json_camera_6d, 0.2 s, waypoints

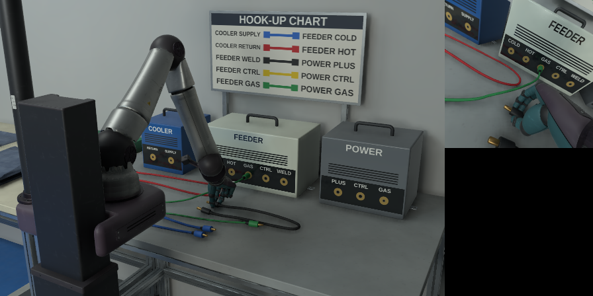R -24 184 1721, -14 88 46, 48 -34 81, 13, tips 15 33 124, 23 61 125, 6 61 125, -10 42 56, -22 41 51. Base. Camera 1547, -2 -95 -31
{"arm": {"position": [-0.024, 0.184, 1.721], "rotation": [-0.866, -0.336, 0.369, 0.478, -0.344, 0.808], "gripper": 0.013, "thumb": [0.015, 0.033, 0.124], "index": [0.023, 0.061, 0.125], "middle": [0.006, 0.061, 0.125], "ring": [-0.010, 0.042, 0.056], "little": [-0.022, 0.041, 0.051]}, "base": [0.000, 0.000, 0.000]}

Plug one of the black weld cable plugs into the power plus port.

{"arm": {"position": [-0.004, 0.165, 1.714], "rotation": [-0.867, -0.336, 0.367, 0.476, -0.345, 0.809], "gripper": 0.000, "thumb": [0.016, 0.049, 0.119], "index": [0.022, 0.053, 0.123], "middle": [0.006, 0.053, 0.122], "ring": [-0.010, 0.043, 0.055], "little": [-0.021, 0.041, 0.051]}, "base": [0.000, 0.000, 0.000]}
